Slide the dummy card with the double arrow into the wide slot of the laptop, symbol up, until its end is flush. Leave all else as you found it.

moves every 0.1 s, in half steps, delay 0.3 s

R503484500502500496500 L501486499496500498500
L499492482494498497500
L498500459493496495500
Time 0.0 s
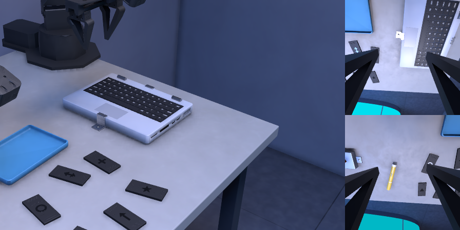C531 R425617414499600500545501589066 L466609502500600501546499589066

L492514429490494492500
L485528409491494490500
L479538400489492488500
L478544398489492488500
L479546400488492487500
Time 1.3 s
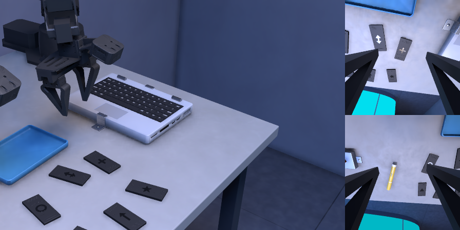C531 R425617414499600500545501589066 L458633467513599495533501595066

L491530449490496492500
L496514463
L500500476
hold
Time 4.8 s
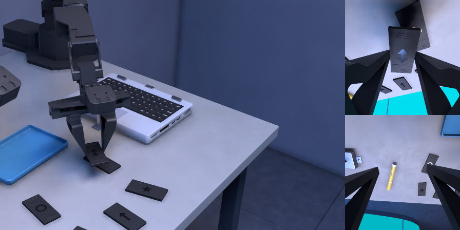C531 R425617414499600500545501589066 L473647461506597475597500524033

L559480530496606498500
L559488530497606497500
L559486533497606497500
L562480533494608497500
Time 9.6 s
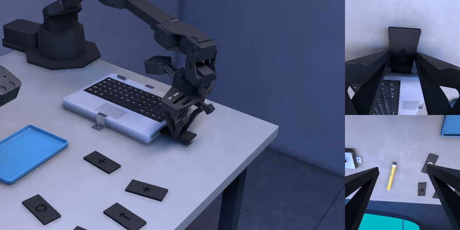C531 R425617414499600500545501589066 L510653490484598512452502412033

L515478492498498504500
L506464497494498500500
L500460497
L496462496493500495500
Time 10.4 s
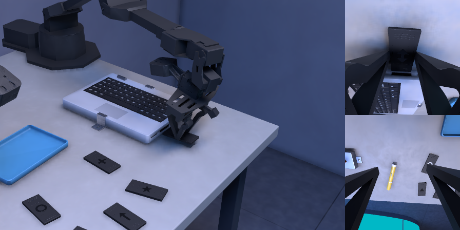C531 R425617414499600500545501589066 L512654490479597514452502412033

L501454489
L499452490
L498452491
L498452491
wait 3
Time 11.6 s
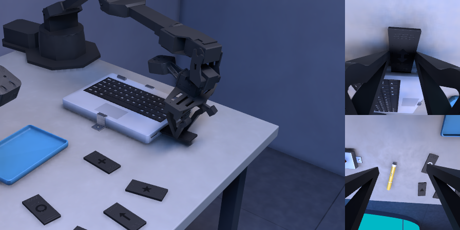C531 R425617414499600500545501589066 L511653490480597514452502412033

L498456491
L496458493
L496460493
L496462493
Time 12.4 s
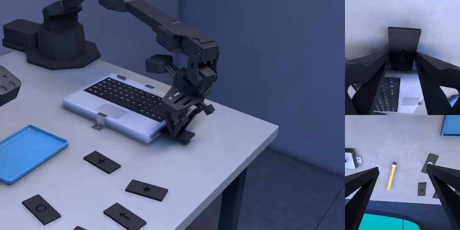C531 R425617414499600500545501589066 L509653491480597513452502412033

L490464498495502494500
L484464503497504494500
L476464509
L474462510
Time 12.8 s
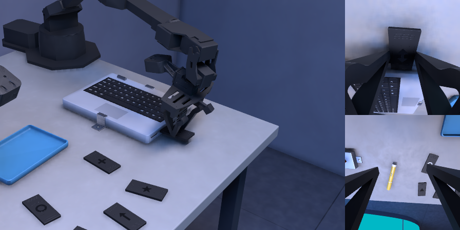C531 R425617414499600500545501589066 L509653491481597513453502412033

L480462508
L489460502492500494514
hold
hold
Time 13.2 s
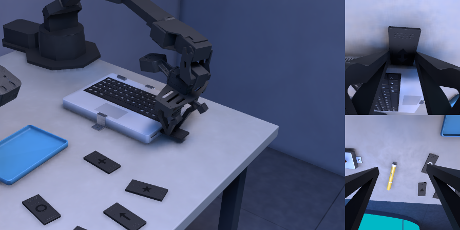C531 R425617414499600500545501589066 L505654494481597515451504413033

hold
hold
hold
L528476477493502493500
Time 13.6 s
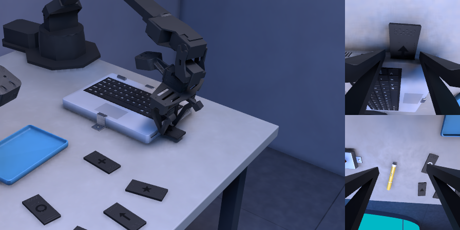C531 R425617414499600500545501589066 L504654495481597514451503413047

L554486464493502490500
L564498461495502488500
L558502469496502490500
L544494477
L531486483495500494473
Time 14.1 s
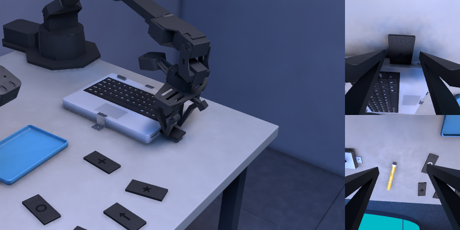C531 R425617414499600500545501589066 L509654490484598513450503413047

L516472488493500493500
L510460491492500494500
L507458493492500494500
hold
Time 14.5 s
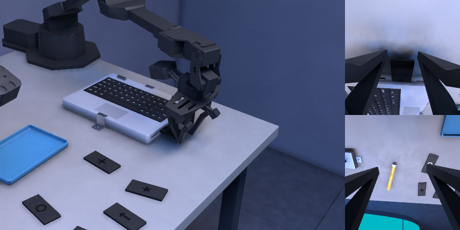C531 R425617414499600500545501589066 L514655488487598512450504413028

hold
hold
L494468500497498503500
L484478509502498511500
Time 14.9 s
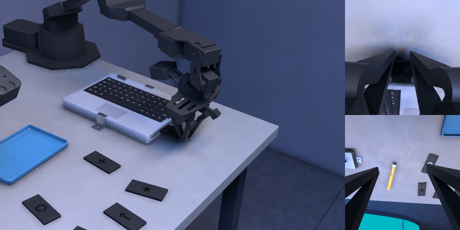C531 R425617414499600500545501589066 L514655488486598512450504413020

L474484516506498516500
L472488520509498519500
L469490520509498519500
L466492520510498520500
L464488517509500519500
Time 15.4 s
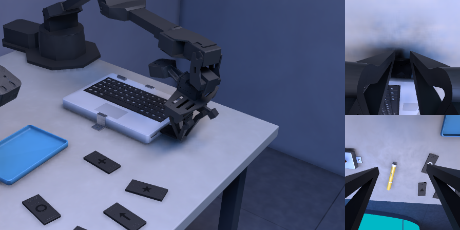C531 R425617414499600500545501589066 L511655490479597516451503413020

L462484515509502519500
L469472507502502511500
L475460499497502503500
L479458495493504498500
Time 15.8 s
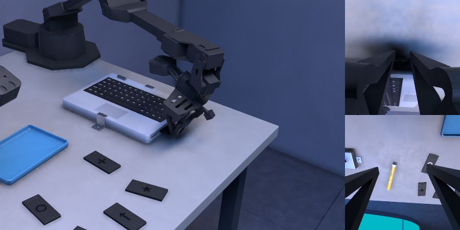C531 R425617414499600500545501589066 L508655493471593520452504413020

L482454492
hold
hold
L498466486496504498500
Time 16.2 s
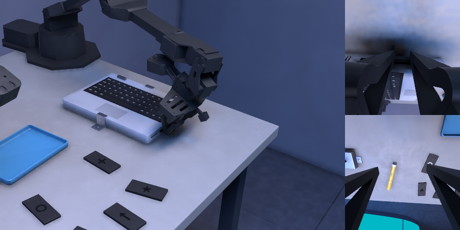C531 R425617414499600500545501589066 L504655495466592522451504413020

L506474483497504500500
L508476482
L506484486
L505474490496500498500
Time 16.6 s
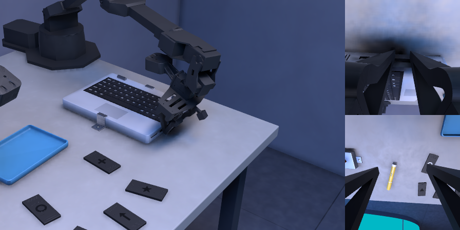C531 R425617414499600500545501589066 L504654495467592522451503413020

L502464493493500495500
L500466494
L497466494
hold
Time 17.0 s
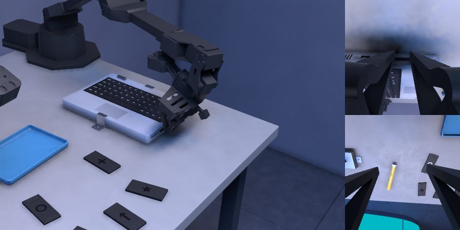C531 R425617414499600500545501589066 L505653494467592522450503413020

hold
hold
hold
L500460492
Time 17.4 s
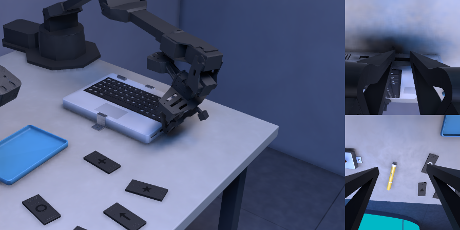C531 R425617414499600500545501589066 L504654494466591523450503413020

L499460496495498494500
L494460497
L492460500493500493500
hold
hold
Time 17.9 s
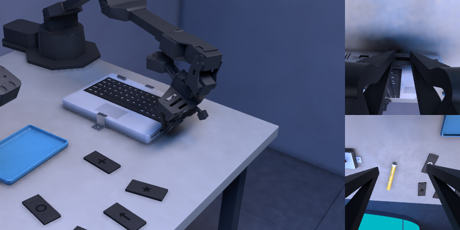C531 R425617414499600500545501589066 L504654495466591523451503413020

hold
L508468488493502493500
L521464481491502487540
L537436469484502477540
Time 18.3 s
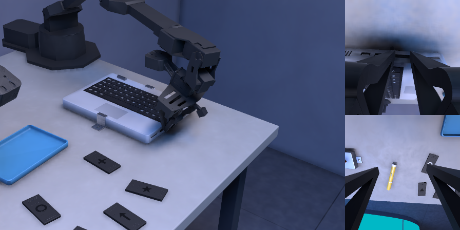C531 R425617414499600500545501589066 L504654495468592521451503413020

L546408464479502468540
L540396469478502466535
L531390475478502466500
L521388478477502469500
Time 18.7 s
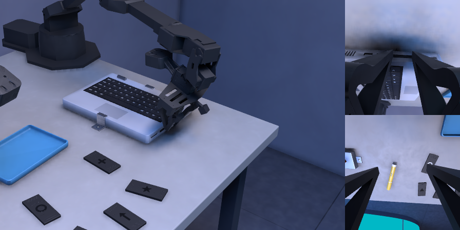C531 R425617414499600500545501589066 L507650493473595519451503413035

L515402484481502474500
L508426488
hold
hold
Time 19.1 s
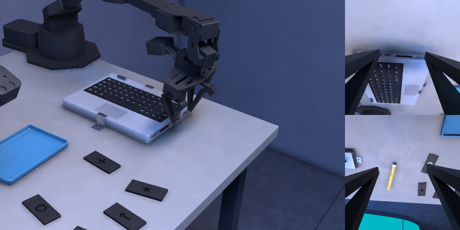C531 R425617414499600500545501589066 L512639490489599510451503413065

hold
hold
hold
hold
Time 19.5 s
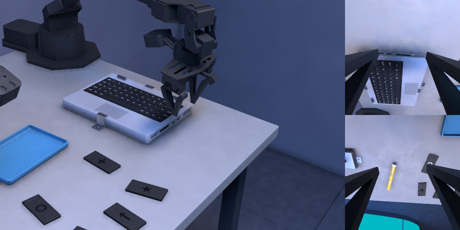C531 R425617414499600500545501589066 L512638490491599509450504413065

hold
hold
hold
hold
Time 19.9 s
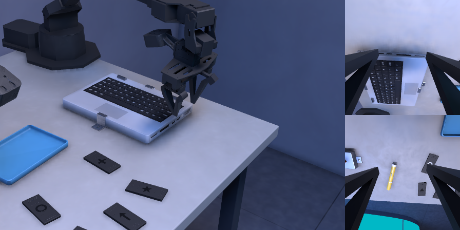C531 R425617414499600500545501589066 L512638490491599509450504413065

hold
L502456496
